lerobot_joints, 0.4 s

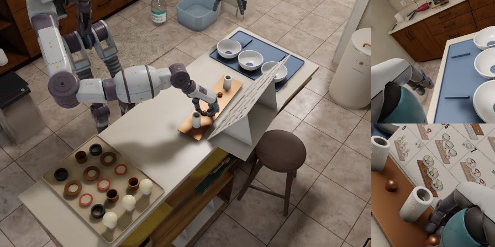R joints 92 19 -82 89 56 -58 27, 756 158 42, 0 -1 -100, 70 71 -1, 21, tips 21 37 153, 34 78 154, 9 80 154. L joints 116 119 -93 137 56 -76 67, 382 613 193, 0 0 -100, -70 -71 0, 119, tips 22 14 152, 34 -130 153, 9 -130 155. Torso joints 489. Camera 1557 -551 1267, -50 38 -78, 60 80 0
{"right_j1.pos": 92.5, "right_j2.pos": 19.1, "right_j3.pos": -81.7, "right_j4.pos": 88.9, "right_j5.pos": 55.8, "right_j6.pos": -58.2, "right_j7.pos": 27.0, "right_grip.pos": 18, "right_thumb_x.pos": 21.2, "right_thumb_y.pos": 37.3, "right_thumb_z.pos": 153.0, "right_index_x.pos": 33.9, "right_index_y.pos": 78.1, "right_index_z.pos": 154.2, "right_middle_x.pos": 9.1, "right_middle_y.pos": 79.9, "right_middle_z.pos": 154.3, "left_j1.pos": 116.5, "left_j2.pos": 119.5, "left_j3.pos": -92.9, "left_j4.pos": 137.2, "left_j5.pos": 55.8, "left_j6.pos": -75.9, "left_j7.pos": 66.6, "left_grip.pos": 100, "left_thumb_x.pos": 21.9, "left_thumb_y.pos": 13.5, "left_thumb_z.pos": 151.6, "left_index_x.pos": 33.9, "left_index_y.pos": -130.1, "left_index_z.pos": 153.4, "left_middle_x.pos": 8.7, "left_middle_y.pos": -129.8, "left_middle_z.pos": 154.8, "t1.pos": 489.0}

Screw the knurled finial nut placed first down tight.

{"right_j1.pos": 90.6, "right_j2.pos": 19.3, "right_j3.pos": -78.5, "right_j4.pos": 86.4, "right_j5.pos": 64.1, "right_j6.pos": -56.1, "right_j7.pos": 9.9, "right_grip.pos": 3, "right_thumb_x.pos": 22.6, "right_thumb_y.pos": 48.1, "right_thumb_z.pos": 150.6, "right_index_x.pos": 32.9, "right_index_y.pos": 73.9, "right_index_z.pos": 153.2, "right_middle_x.pos": 9.1, "right_middle_y.pos": 75.1, "right_middle_z.pos": 153.0, "left_j1.pos": 116.4, "left_j2.pos": 119.6, "left_j3.pos": -93.1, "left_j4.pos": 137.2, "left_j5.pos": 55.7, "left_j6.pos": -75.8, "left_j7.pos": 66.6, "left_grip.pos": 100, "left_thumb_x.pos": 21.8, "left_thumb_y.pos": 13.6, "left_thumb_z.pos": 151.5, "left_index_x.pos": 33.1, "left_index_y.pos": -129.6, "left_index_z.pos": 153.3, "left_middle_x.pos": 8.7, "left_middle_y.pos": -129.9, "left_middle_z.pos": 154.8, "t1.pos": 489.9}
